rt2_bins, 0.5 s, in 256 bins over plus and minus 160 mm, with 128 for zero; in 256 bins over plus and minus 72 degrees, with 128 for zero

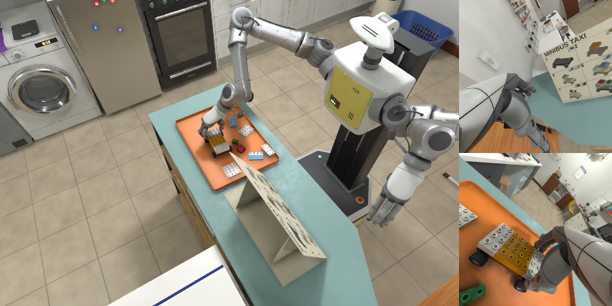R 662 -231 53, -2 -13 -99, 100 -6 -1, 57, tips 13 14 134, 26 87 135, 8 87 135, -11 46 60. L 424 460 290, 0 0 -100, -91 -42 0, 104, tips 9 10 133, 25 -112 135, 6 -113 135, -11 -113 131. Base. Camera 977 633 1089, -25 -55 -79, -88 47 -5

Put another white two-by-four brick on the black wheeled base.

0 128 128 125 128 128 128 107 125 91 138 130 147 131 130 146 133 128 128 128 128 128 128 128 128 128 0 128 128 128 128 128 128 128 128 128 128 128 128 128 128 128
